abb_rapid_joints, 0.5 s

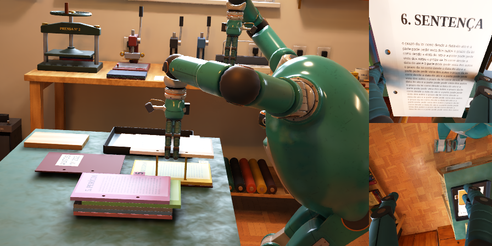R joints 136 89 -54 125 136 -112 -10, 309 -226 280, 0 0 -100, 0 100 0, 126, tips 0 -75 146, 12 74 147, -12 74 147. L joints 106 101 -67 129 106 -87 155, 399 305 85, 1 -1 -100, 20 -98 2, 126, tips 0 90 136, 12 -89 137, -12 -89 137. Torso joints 366. Base. Camera 79 1731 538, 19 -95 -25, -98 -21 5
T_ROB_R: MoveAbsJ [136.4,88.8,-54.1,124.9,136.5,-111.9,-9.9], vmax, fine, tool0;
T_ROB_R: g_MoveTo 126.1;
T_ROB_R: Set_thumb [0.0,-74.9,145.6];
T_ROB_R: Set_index [11.5,73.6,146.7];
T_ROB_R: Set_middle [-11.5,73.6,146.7];
T_ROB_L: MoveAbsJ [105.7,101.1,-66.8,128.6,105.6,-86.8,155.3], vmax, fine, tool0;
T_ROB_L: g_MoveTo 126.1;
T_ROB_L: Set_thumb [0.0,90.2,135.6];
T_ROB_L: Set_index [11.5,-89.0,136.5];
T_ROB_L: Set_middle [-11.5,-89.0,136.6];
Set_torso [366.2];
Set_base [0.0,0.0,0.0];

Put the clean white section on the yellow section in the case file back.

T_ROB_L: MoveAbsJ [105.2,101.0,-67.0,128.8,105.0,-86.2,155.4], vmax, fine, tool0;
T_ROB_L: Set_thumb [0.0,64.8,146.6];
T_ROB_L: Set_index [11.5,-71.0,144.5];
T_ROB_L: Set_middle [-11.5,-69.0,145.7];
Set_base [0.0,0.1,0.0];
